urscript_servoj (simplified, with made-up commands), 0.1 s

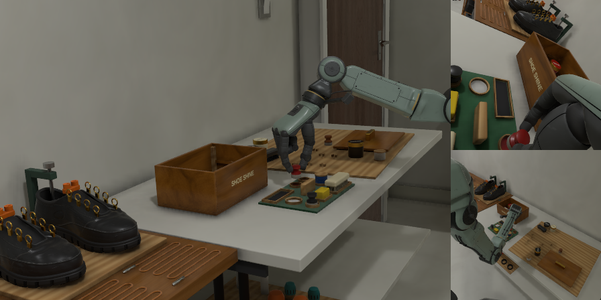R joints -14 14 99 20 -82 -32, 598 214 62, 0 -1 -100, 66 75 -1, 9, tips 20 36 148, 22 74 150, 9 54 76, -14 52 68. Torso joints 645. Base. Camera 85 1625 481, 44 -87 -24, -90 -44 -5
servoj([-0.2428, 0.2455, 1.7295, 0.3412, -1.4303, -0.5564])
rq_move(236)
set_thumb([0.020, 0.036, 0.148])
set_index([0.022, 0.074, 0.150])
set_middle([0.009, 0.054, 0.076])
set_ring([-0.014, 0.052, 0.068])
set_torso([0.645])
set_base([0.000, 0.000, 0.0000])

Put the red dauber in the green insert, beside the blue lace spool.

servoj([-0.2473, 0.2358, 1.7104, 0.3465, -1.3990, -0.5621])
rq_move(255)
set_thumb([0.020, 0.046, 0.146])
set_index([0.023, 0.064, 0.147])
set_middle([0.009, 0.053, 0.076])
set_ring([-0.013, 0.051, 0.068])
